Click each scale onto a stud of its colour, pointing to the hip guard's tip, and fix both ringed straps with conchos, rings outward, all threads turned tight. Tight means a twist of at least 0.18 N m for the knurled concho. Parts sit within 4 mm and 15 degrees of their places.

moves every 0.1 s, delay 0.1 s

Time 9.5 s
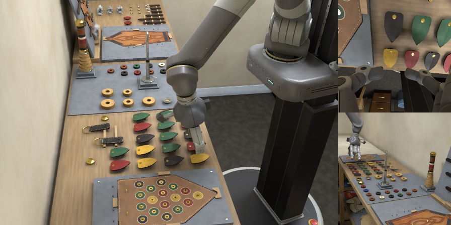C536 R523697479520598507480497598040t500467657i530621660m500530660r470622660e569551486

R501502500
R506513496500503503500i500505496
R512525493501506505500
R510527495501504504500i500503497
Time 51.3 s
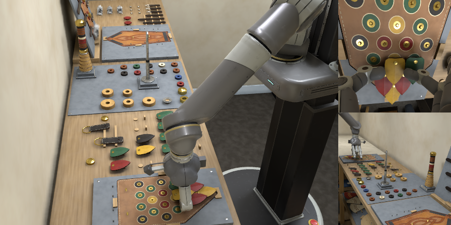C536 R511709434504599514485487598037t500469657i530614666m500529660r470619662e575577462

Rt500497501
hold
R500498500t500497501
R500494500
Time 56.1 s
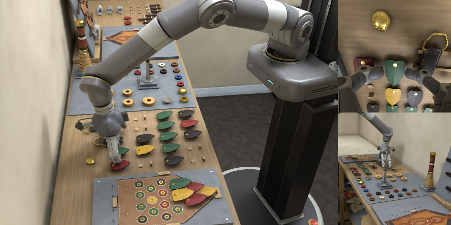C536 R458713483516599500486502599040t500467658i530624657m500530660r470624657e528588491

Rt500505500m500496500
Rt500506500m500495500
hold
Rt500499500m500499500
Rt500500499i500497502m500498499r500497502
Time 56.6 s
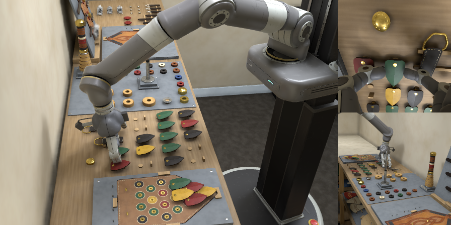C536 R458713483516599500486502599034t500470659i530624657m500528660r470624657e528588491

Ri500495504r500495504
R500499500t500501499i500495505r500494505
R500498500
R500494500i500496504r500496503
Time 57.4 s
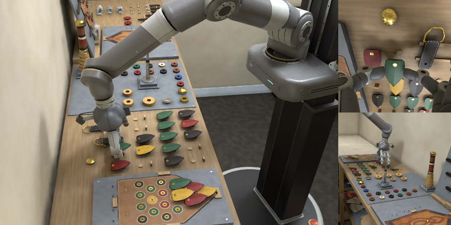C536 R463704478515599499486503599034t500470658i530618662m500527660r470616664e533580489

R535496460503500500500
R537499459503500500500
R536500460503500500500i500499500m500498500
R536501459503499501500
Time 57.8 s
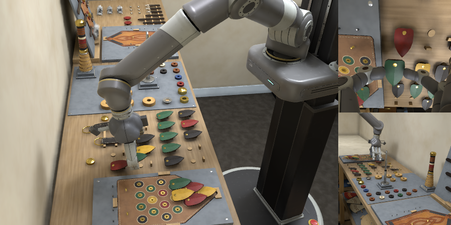C536 R478703461515599504486498599034t500470658i530615665m500527660r470615664e546577479

R536500458503499501500
R536500459504500500500
R536500460504500500500
R536500460503499500500
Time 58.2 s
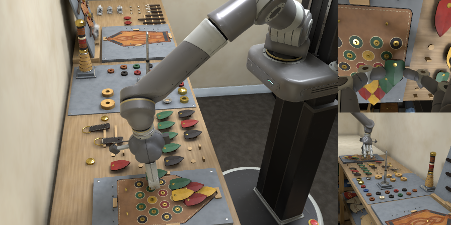C536 R494703443514599510486492599034t500470658i530616664m500527660r470615664e558577469

R536500459503499500500
R535501461503500500500e528509482
R528502468502500501500
R521504476502499500500
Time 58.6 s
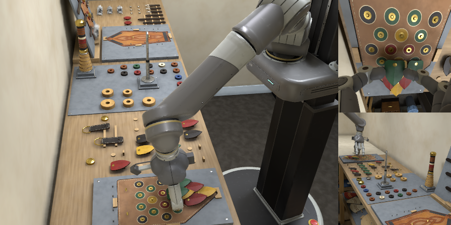C536 R509703426512598514485488598034t500470658i530616664m500527660r470615664e569581462

R511503487
R503501496500500500500
hold
hold
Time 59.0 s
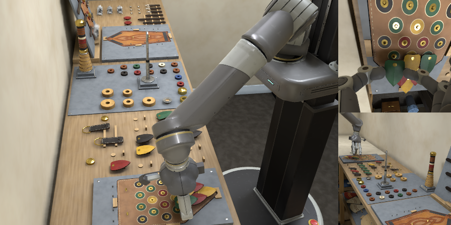C536 R512704423512598515485487598034t500470658i530616664m500527660r470615664e571582460

R500505501
R500510501500500499500
R500511501
R499509500
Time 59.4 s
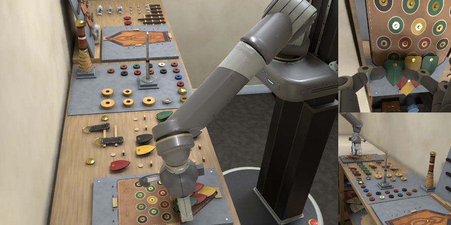C536 R512707423513598515485487598034t500470658i530616664m500527660r470615664e570584459

R500506500
R500504500
hold
hold
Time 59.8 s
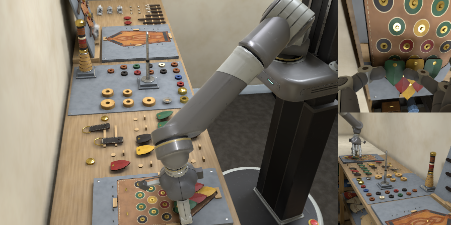C536 R512709423513598515485487598034t500470658i530616664m500527660r470615664e569586459

hold
Rm500499499
Rt500500499m500499500
Rt500498500m500502500
Rt500497500m500503500
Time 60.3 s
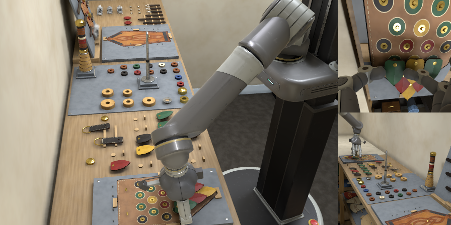C536 R512709423513598515485487598034t500470657i530616664m500527660r470615664e569586459

Ri500502499r500502499
Ri500505496m500502500r500505496
Ri500506495r500506495
Ri500506495r500506495
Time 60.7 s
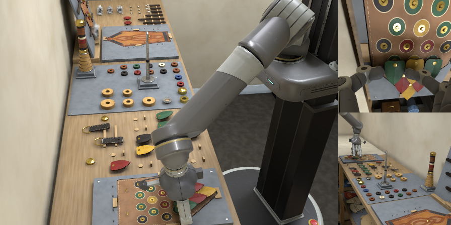C536 R512709423513598515485487598039t500467658i530619661m500530660r470618662e569586459

R500497500r500505496
R500493500
R495493508i500501499r500501499
R485496521499500500500
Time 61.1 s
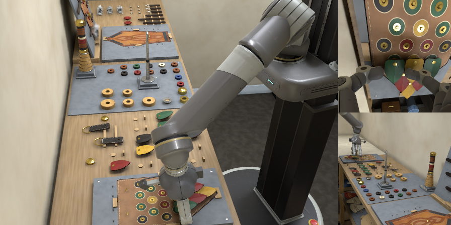C536 R511708423513598515485487598040t500467658i530624657m500530660r470624657e569584460

R483501524
R490506513r500502498
R499511502
R501513499
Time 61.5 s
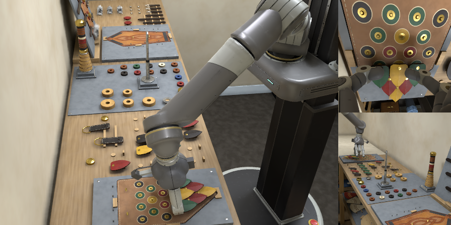C536 R506709430513598514485488598039t500468657i530624657m500530660r470623659e566583462

R500516501
R500519502t500497504
R500519503t500496506
R500519504503500499500t500494507
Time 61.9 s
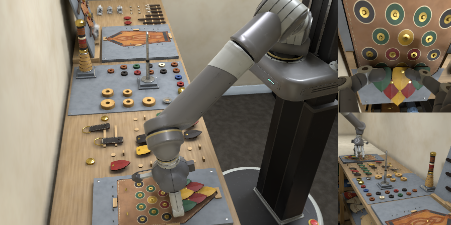C536 R507710429513598512485490598037t500471652i530624657m500531659r470623659e565584461

Rt500493509
hold
Rt500492511
R499511504t500490511
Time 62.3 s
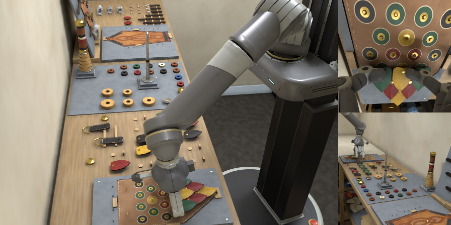C536 R507710429514598511484491598037t500471652i530624657m500531659r470623659e565584462

R499498504t500489512m500498502
R501488509t500488512m500499501
R504482516
R507483528m500500499
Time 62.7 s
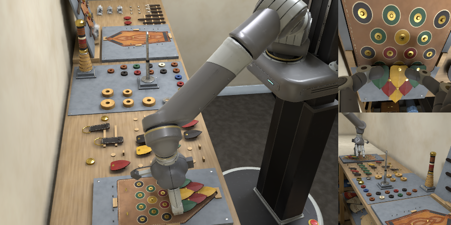C536 R506707432514598513485489598044t500462664i530624657m500530661r470623659e567579464

R508490542t500504495
R508498550500500500500t500507493
R509500551499500500500
R510499551499500500500t500503496
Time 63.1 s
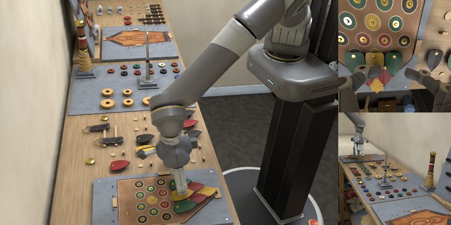C536 R510703451514598513484489598042t500465660i530624657m500530660r470623659e568567471

R509499551499500499500
R509500551499500499500
R509500551499501500500
R510500551499501500500
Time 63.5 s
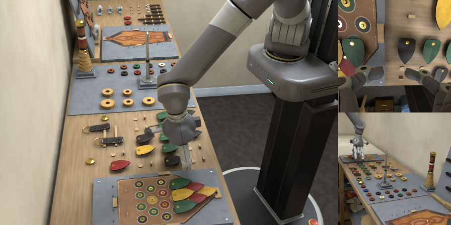C536 R514703473514598510484492598040t500467658i530624657m500530660r470623659e566558480

R510500550499500499500
R509500550499500499500
R508500550
R508501545499500500500
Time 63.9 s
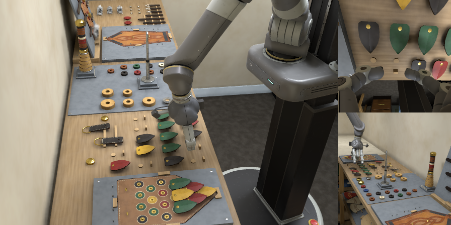C536 R518703495515599508485495599040t500467658i530624657m500530660r470623659e562551490

R507503535
R505503523
R502501509
hold
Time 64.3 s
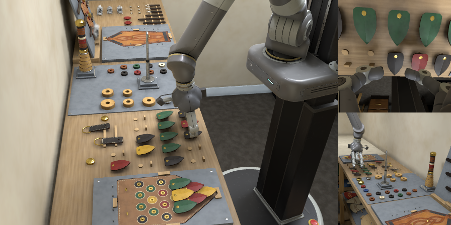C536 R521704509515599506485496599040t500467658i530624657m500530660r470623659e559549496

hold
hold
R500511500
R500520500
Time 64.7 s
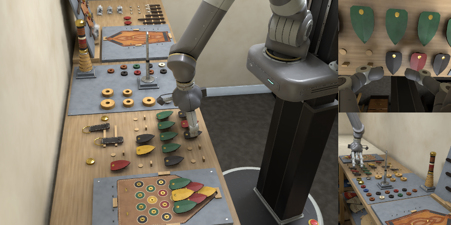C536 R521704508514599507485495599040t500467658i530624657m500530660r470623659e558551495

R500520500
R500515500
R501510500
R500506500
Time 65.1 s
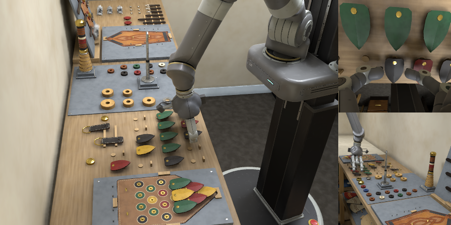C536 R521712508515599507485495599040t500467658i530624657m500530660r470623659e553555493

R500503500
hold
hold
Rt500505500m500496500r500502498
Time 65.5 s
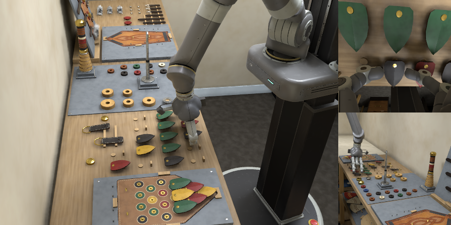C536 R521713508515599507485495599040t500467658i530624657m500530660r470623659e552556493

Rm500495500
Rt500505500
Rt500501500m500499500
Rt500500499i500498502m500498499r500501499
Ri500496504r500500499
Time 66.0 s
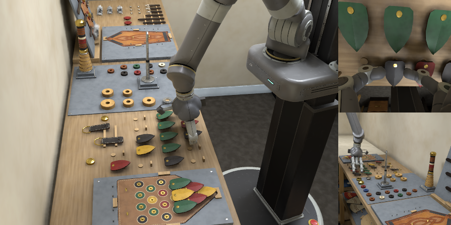C536 R521713508515599507485495599034t500470658i530624657m500527660r470622660e552556493

Ri500495504m500497499r500499500
Rt500501500i500494505
R500499500i500495504r500502498
R500497500r500503497
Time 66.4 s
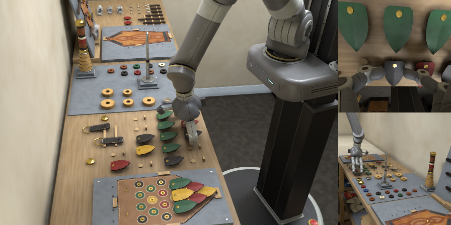C536 R521713508515599507485495599034t500469658i530618662m500527660r470616664e552556493

R500494499
R499484496i500499501r500504497
R496475490
R491477476
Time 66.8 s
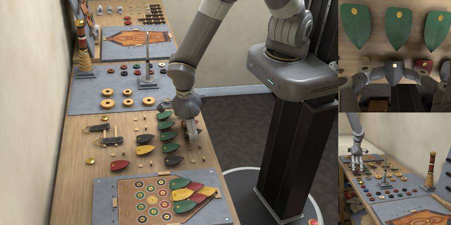C536 R521708507514599507485495599034t500469658i530616664m500527660r470616665e558552494

R486487461
R482495453
R482499453
R482500454
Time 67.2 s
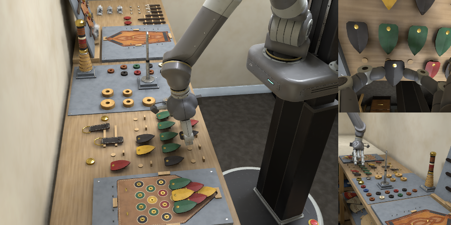C536 R514703490515599507485495599034t500469658i530616664m500527660r470619662e562555486

R482500453
R482500452
R482500453
R483500453
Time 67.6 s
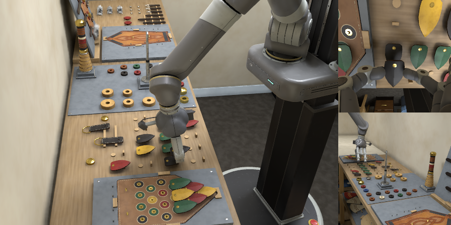C536 R506703469515599508485495599034t500469658i530616664m500527660r470619662e562563478

R484501455
R487503463
R490504474
R494502487
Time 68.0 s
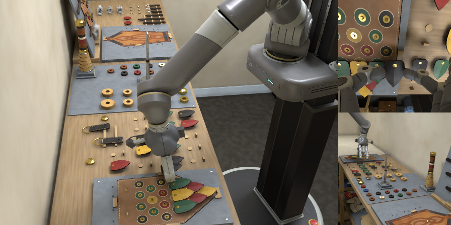C536 R500704452515599508485495599034t500469658i530616664m500527660r470619662e560572472

R498500496
R500500500
hold
R500501501
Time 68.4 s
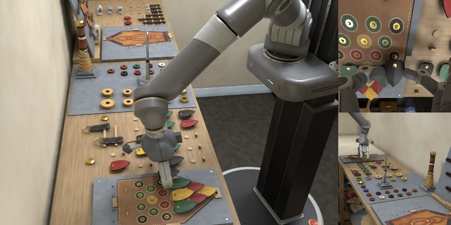C536 R499704449515599507485495599034t500469658i530616664m500527660r470619662e560572471

R500505501499499501500
R500510501
R500511501
R500509500
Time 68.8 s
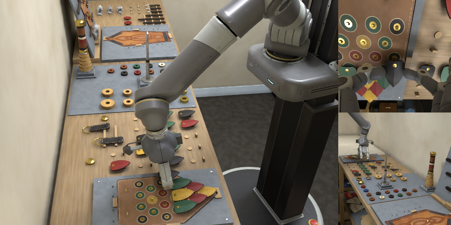C536 R499707450514599506484496599034t500469658i530616664m500527660r470619662e559574471

R500506500
R501504500
hold
hold
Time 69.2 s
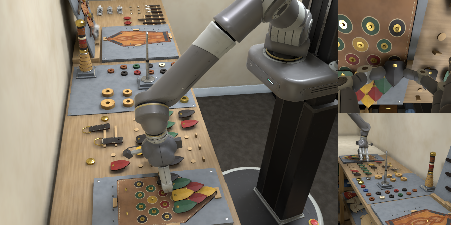C536 R499709449514599506484496599034t500469658i530616664m500527660r470619662e558575470

hold
Rt500501500m500499500
Rt500499500m500499500
Rt500498500m500502500
Rt500497500m500503500
Rt500498500i500502498m500504500r500502499
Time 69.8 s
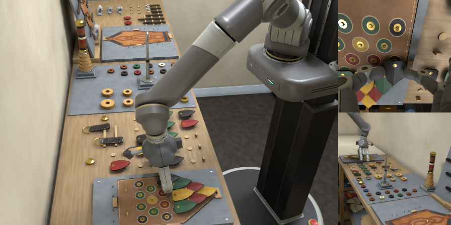C536 R499709449514599506484496599037t500468658i530616664m500528660r470619662e558575470

Ri500505496r500503497
Ri500507494r500504496
Ri500506495r500505496
R500498500i500504496
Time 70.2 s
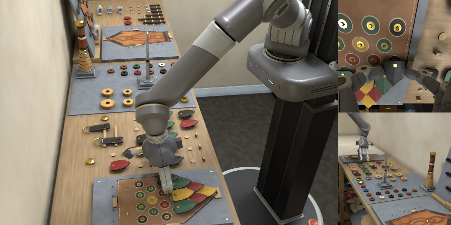C536 R499709449514599506484496599040t500467658i530622659m500531660r470619662e558575470

R500494500
R495492507502500500500r500504496
R486495520507500500500i500501499
R484501522508501500500r500503497
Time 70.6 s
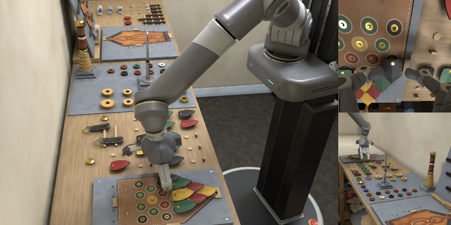C536 R497707453514598511484491598040t500467658i530624657m500531660r470622660e558575471

R491507511r500503497
R498511502
R500513500
R500517501
